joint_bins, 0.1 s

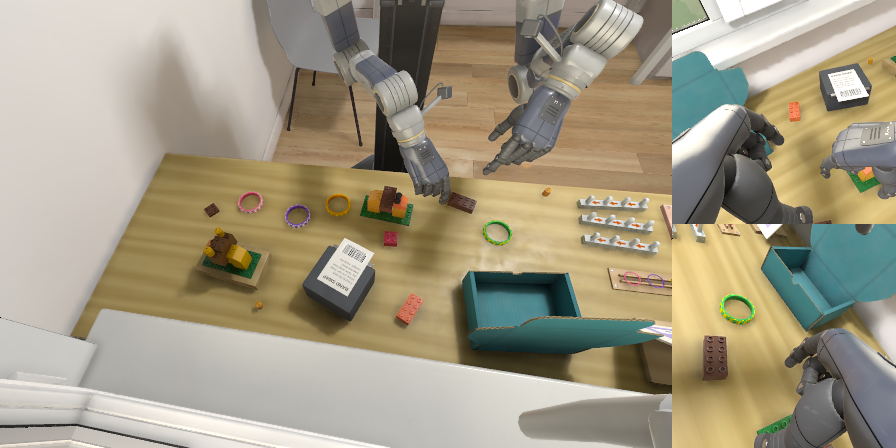R joints 87 -17 -118 101 -2 -73 -9, 375 87 857, -8 10 -99, 79 62 0, 53, tips 14 1 124, 15 93 125, 6 44 74, -10 40 66, -21 40 59. L joints 67 21 -51 127 49 -100 12, 390 179 1002, -7 -40 -92, -99 17 0, 48, tips 15 -4 124, 15 -90 126, 6 -44 74, -10 -40 66, -21 -39 60. Torso joints 617. Base. Camera 869 -10 1521, -48 -14 -87, -16 98 -7

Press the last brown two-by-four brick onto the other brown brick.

133 120 128 121 132 125 110 138 128 128 128 128 128 128 128 128 128 128 128 128 128 128 128 128 127 128 128 128 128 127 127 128 128 128 128 128 128 128 128 128 128 128 128 128 128 128 128 128 128 128
